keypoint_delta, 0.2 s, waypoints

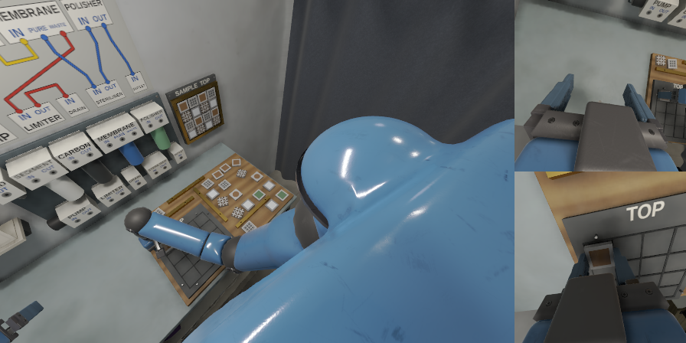R -357 764 251, 1 100 0, 68 -1 73, 47. L -562 554 -5, -44 80 41, 68 0 74, 94. Base. Camera 820, 0 77 63, 100 0 0

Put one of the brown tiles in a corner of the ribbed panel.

R501502500492500491507500508 L500500500 B501500500
